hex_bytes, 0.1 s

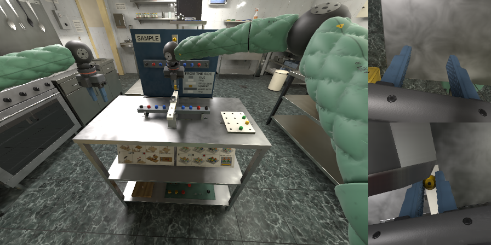R -54 285 756, 1 94 34, 100 0 -4, 17. L -432 288 577, 0 100 0, 99 0 -15, 50. Camera 430, 0 61 80, 100 0 0

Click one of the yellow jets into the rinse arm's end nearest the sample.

8077FC7F07FE81A7FFFF48007FF8008008008008B6
